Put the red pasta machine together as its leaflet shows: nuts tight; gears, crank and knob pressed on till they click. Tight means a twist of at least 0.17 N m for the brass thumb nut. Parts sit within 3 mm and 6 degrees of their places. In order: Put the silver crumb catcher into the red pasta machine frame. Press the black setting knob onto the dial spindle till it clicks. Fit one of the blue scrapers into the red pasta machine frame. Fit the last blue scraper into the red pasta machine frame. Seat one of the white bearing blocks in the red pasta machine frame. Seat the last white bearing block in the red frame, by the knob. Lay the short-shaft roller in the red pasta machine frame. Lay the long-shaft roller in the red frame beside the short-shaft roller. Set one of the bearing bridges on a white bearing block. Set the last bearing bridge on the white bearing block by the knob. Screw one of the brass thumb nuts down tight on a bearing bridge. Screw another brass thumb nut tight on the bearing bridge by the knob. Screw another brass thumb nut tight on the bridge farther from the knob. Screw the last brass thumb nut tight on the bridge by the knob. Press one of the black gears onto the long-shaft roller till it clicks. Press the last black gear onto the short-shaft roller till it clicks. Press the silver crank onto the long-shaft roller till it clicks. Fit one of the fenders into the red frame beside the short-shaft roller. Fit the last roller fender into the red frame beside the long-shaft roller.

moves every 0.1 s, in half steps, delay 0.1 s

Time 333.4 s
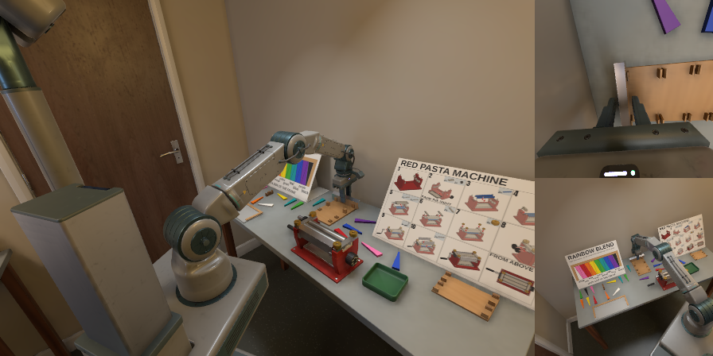C523 R572647504507600505420509441028e509559442

hold
R498500501
hold
R501498502
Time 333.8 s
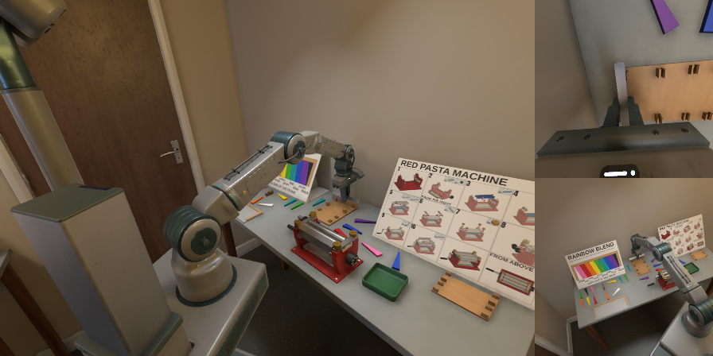C523 R571647504506600505420508441014e509559442

R501488502
R501472502
R501452502
R501432502503502496500
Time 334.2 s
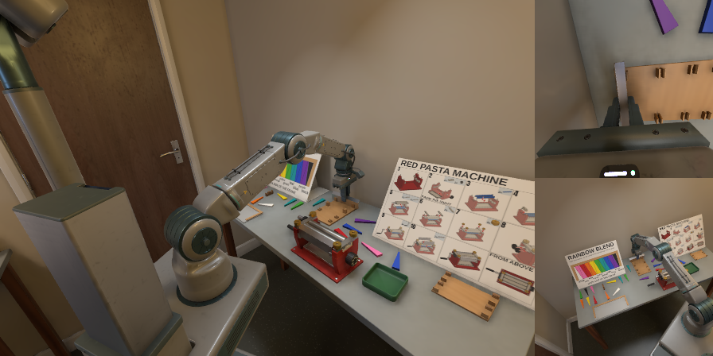C523 R571647504505600504420506441014e509560442

R499432494503510496500
R493458481497522504500
R485454459495548509500
R476440440496572511500e474436483
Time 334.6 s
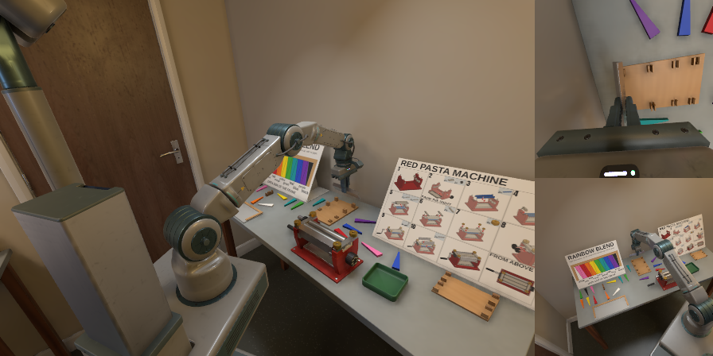C523 R571634502506600504414507450008e507552440

R472446427495586513500
R467458425496592515500
R467468425500594518500
R467470425503594516500
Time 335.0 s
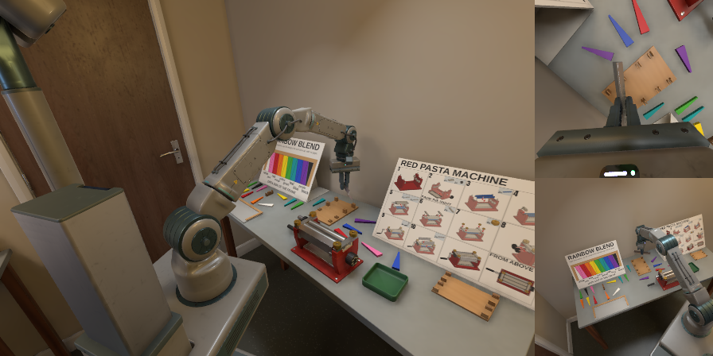C523 R565624487497600501400497508008e502539435

R467476427505594515500
R468480429507594514500
R468482429509594514500
R468482429512594512500
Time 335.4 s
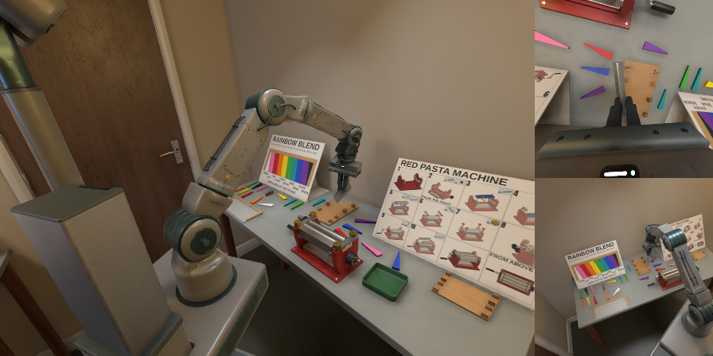C523 R559620474490599508422487561007e497526427

R469486430513594509500
R471488430514594507500
R473492429515594504500
R475496428516594501500
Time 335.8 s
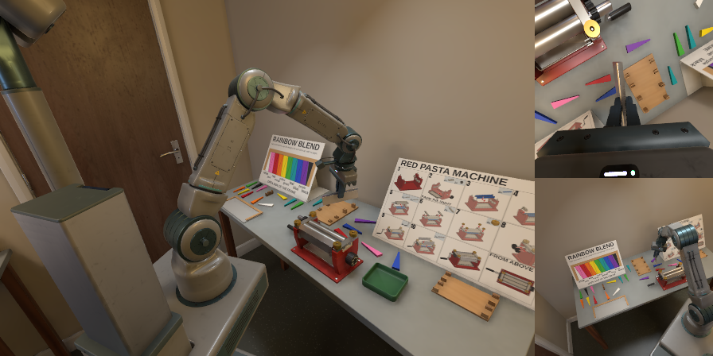C523 R553617460494597524478476594007e488513416

R476500425514594498500
R477506423514592496500
R474514422514590493500
R473524424512586492500
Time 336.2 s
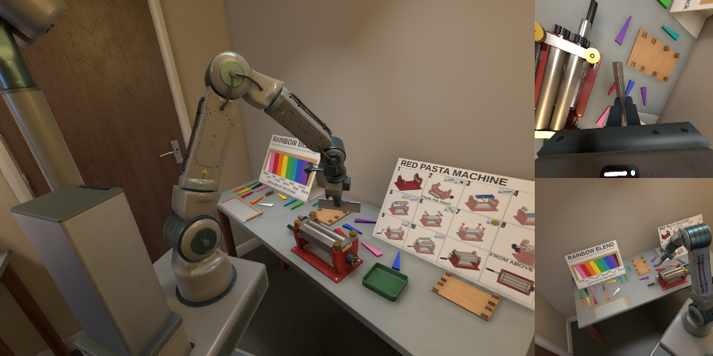C523 R548617442517593532546464581007e477504407

R475532439507566492500
R480532458504542494500
R491522476501520497500
R496510491
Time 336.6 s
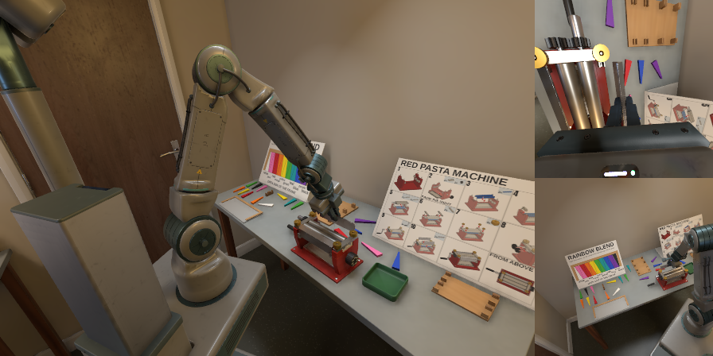C523 R543623431534590526573457553007e472500400

R499502498
R500502500500500500500
hold
hold
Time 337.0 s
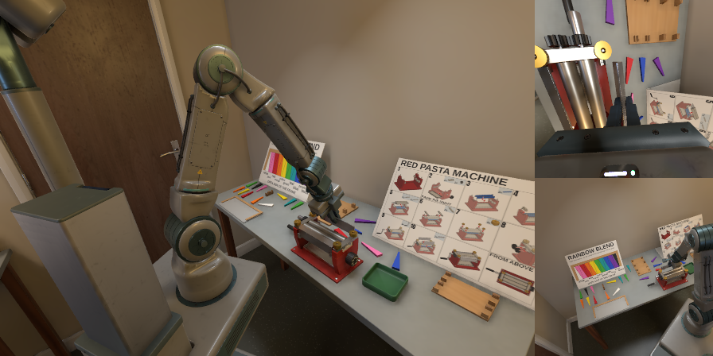C523 R543624430535590526574457552007e473500400

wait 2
R498496501501498497500
R495496503505498496500
R489496501506496493500
R488502497506496493500
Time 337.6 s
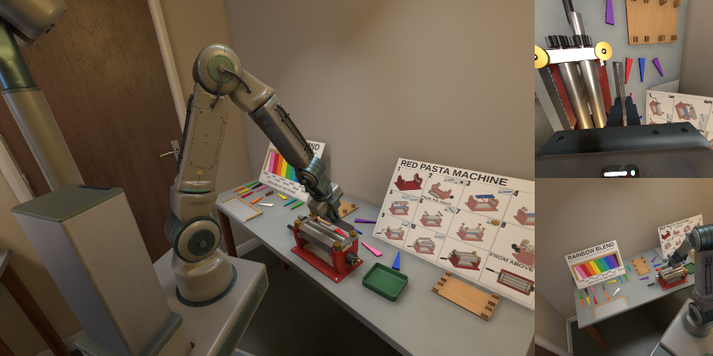C523 R543624430535590526573456552007e473500398

R486510493
R489520492
R493526494
R497526499
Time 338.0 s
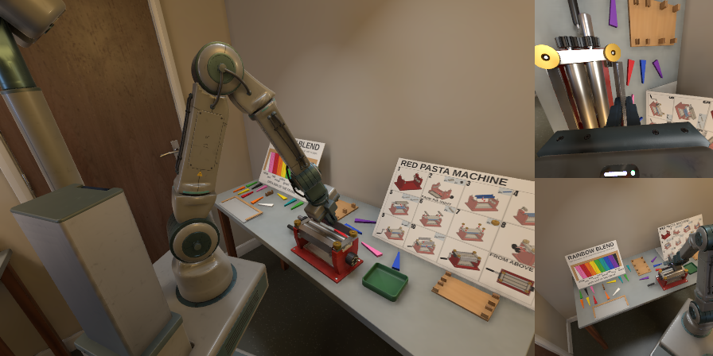C523 R540626429538588529571452552007e474500394

R500520500
R500514500
R499506498
hold
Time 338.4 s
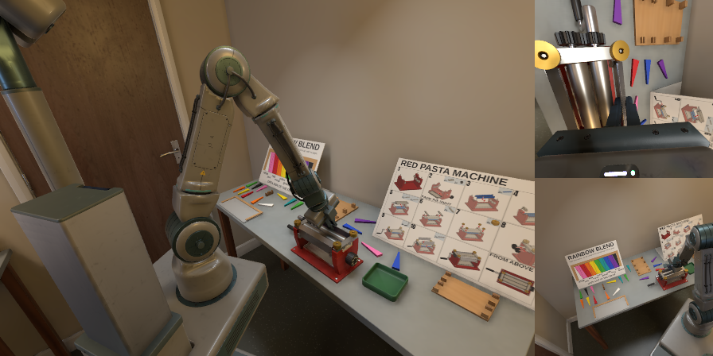C523 R540630429538588529571452552007e477502399

hold
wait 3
R498502501
hold
R497502499
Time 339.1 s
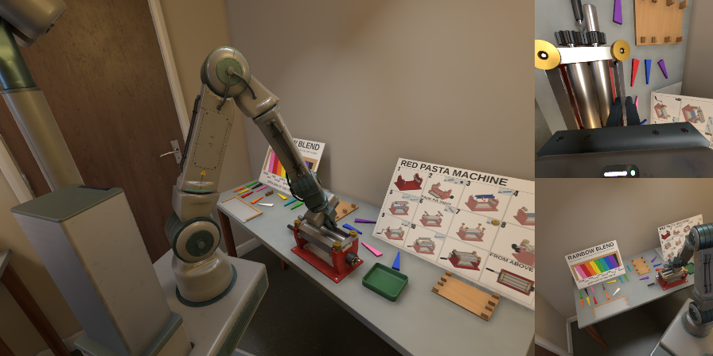C523 R540630429538588529571452552007e477502399

hold
R496502502
R498502501
R498502501
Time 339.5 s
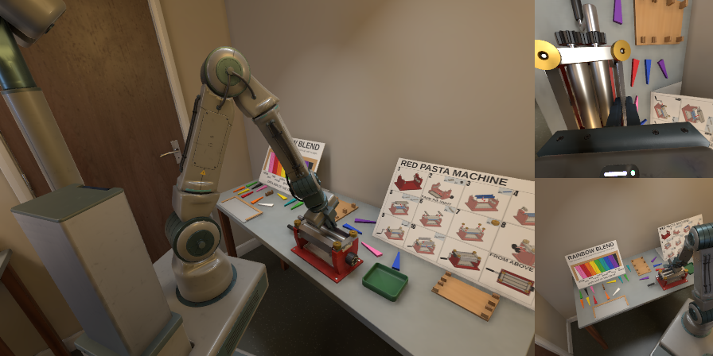C523 R540630429538588529570452552007e477502400

R500502500500500500510
R500502500500500500503
hold
R497502499
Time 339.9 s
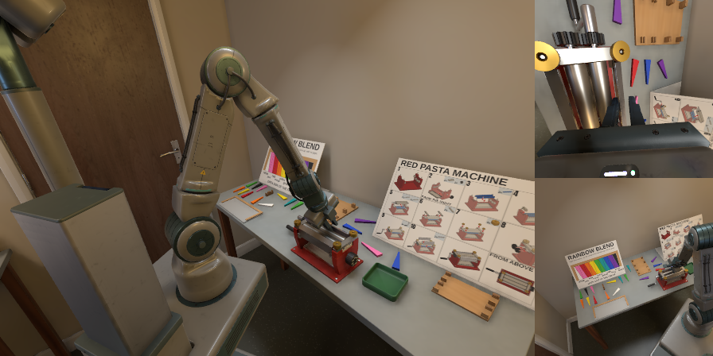C523 R540630429538588529570452552015e477502400

hold
hold
hold
hold
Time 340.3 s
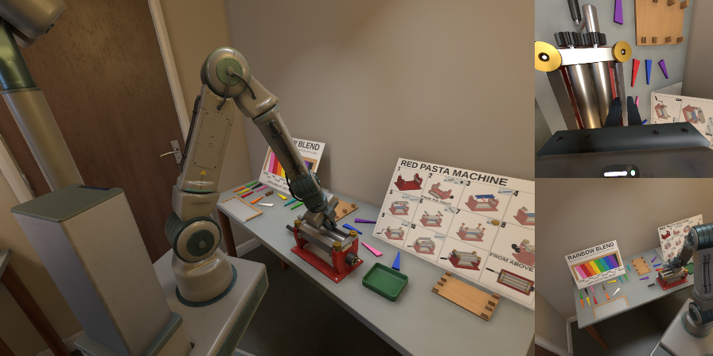C523 R540631429538588529570452552010e477502400

hold
hold
R502500499
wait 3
R494486496
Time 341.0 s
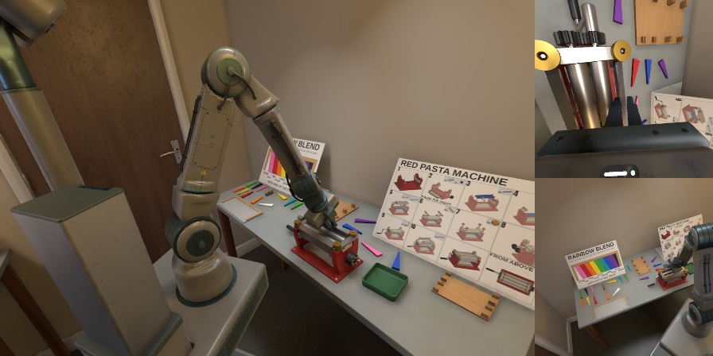C523 R540631429538588529570452552010e477502400

R489474492
R482460486e469478444
R480456485501498502500e463478440
R484460490499492503500e462482458
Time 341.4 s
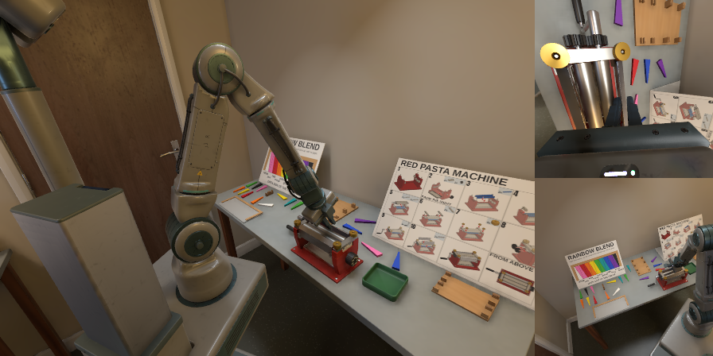C523 R538626428538588529570452552010e473499394

R485474496495486503500e471490485
R488482499493480503500
R480476496489464505500
R472466491483448506500
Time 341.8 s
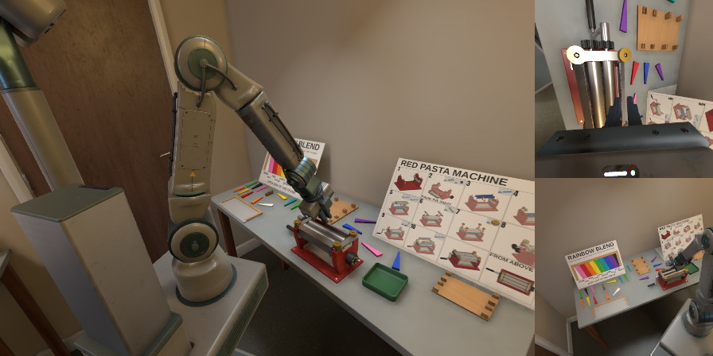C523 R535619426534589530566454559010e466496389

R466460489476434505500
R460458486470424503500
R459456484469416499540
R457452485469412495540
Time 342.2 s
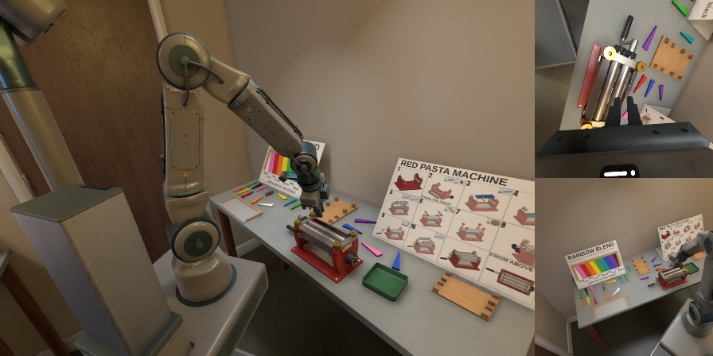C523 R528612425519594528535467588010e459495387

R460452486469410490540
R464448489471410485540
R466448489476418483540
R473452491483434484525
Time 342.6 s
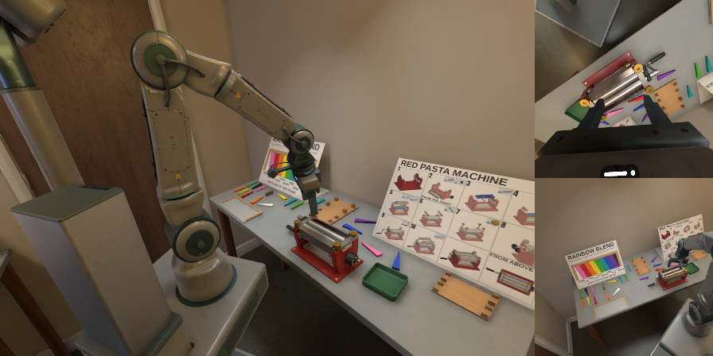C523 R520602422512598516474488596084e449493381

R482464495488456488500
R493480499493478494500
hold
R500500500500498500500
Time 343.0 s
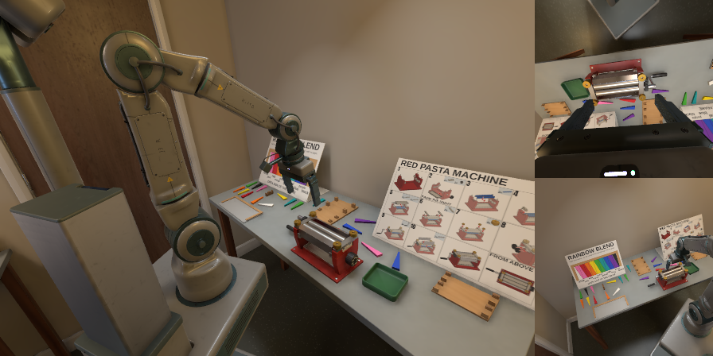C523 R516594420516598512442500582109e440493376

hold
hold
hold
hold
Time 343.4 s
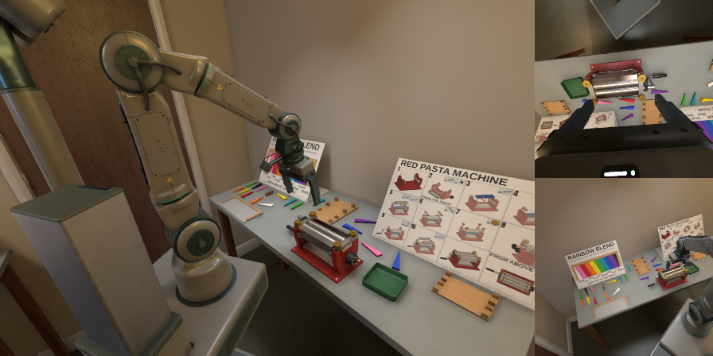C523 R516594420516598512442500581109e440493376

hold
hold
hold
hold
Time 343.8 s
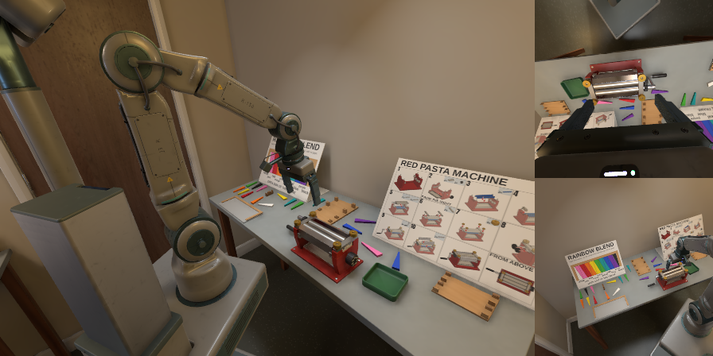C523 R516594420516598512442500581109e440493376

hold
hold
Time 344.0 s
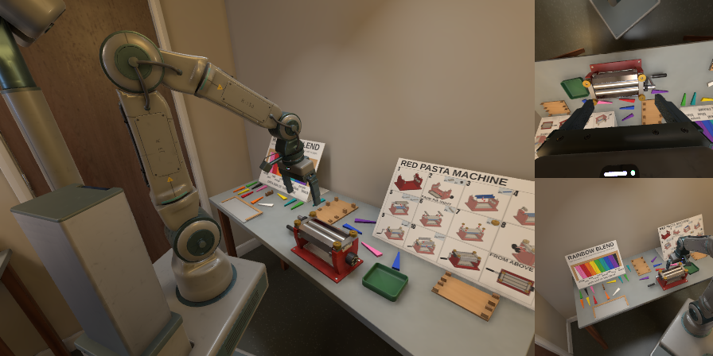C523 R516594420516598512442500581109e440493376

hold
hold
hold
hold
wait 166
done
